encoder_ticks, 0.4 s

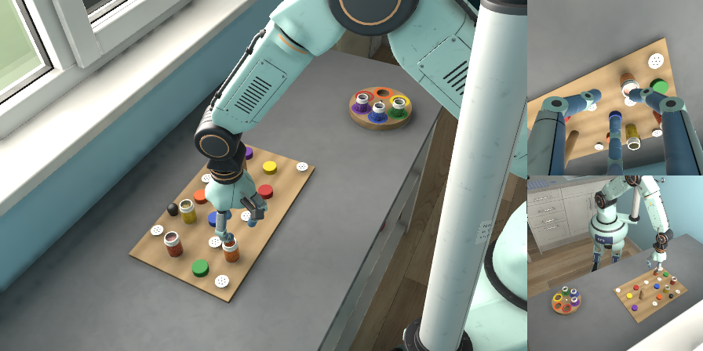R joints -52 40 101 -12 34 -18, 293 410 97, 1 0 -100, 18 98 0, 46, tips 0 -31 146, 27 15 147, -26 15 147. Torso joints 278. Base. Camera -308 482 854, 68 -16 -72, -29 -96 -6
1452,2505,3196,1915,2439,1844,46,0,-31,146,27,15,147,-26,15,147,278,0,0,2048

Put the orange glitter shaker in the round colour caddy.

1426,2512,3187,1915,2445,1870,46,0,-31,146,26,15,147,-26,15,147,278,0,0,2048
